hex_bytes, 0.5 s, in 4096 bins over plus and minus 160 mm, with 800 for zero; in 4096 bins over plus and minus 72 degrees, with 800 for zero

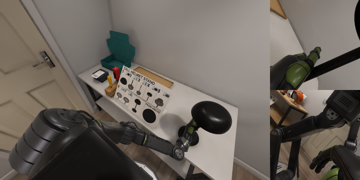R 373 530 -204, -37 93 6, -91 -37 16, 29, tips 15 25 124, 24 69 126, 7 69 125, -10 40 66, -21 39 59. L 405 560 223, 98 -19 1, -1 -10 -99, 0, tips 65 -95 79, 23 -80 105, 5 -82 111, -13 -76 106, -31 -67 91. Base. Head 37 46. Camera 673, 0 72 69, 100 0 0

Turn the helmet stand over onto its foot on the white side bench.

800800800800800800B1780080080080080080080080080080080080080080080084F76F7A2800800800FFF7F980A811800800800800800800800800800800800800800800800800800
